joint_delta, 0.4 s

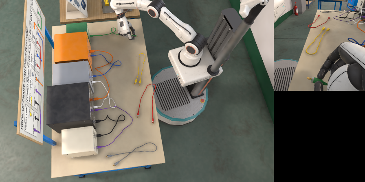R joints 57 67 59 -121 -123 107, 359 -396 40, -48 22 -85, 42 91 0, 0, tips 24 51 155, 26 79 157, 10 62 91, -14 58 81, -31 59 73. Torso joints 584. Base. Camera 763 695 1683, -15 -35 -93, -94 33 3

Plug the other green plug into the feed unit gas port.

R514478513533506538500t502508496i502492495m500501499r499502498l500500499 B500500500
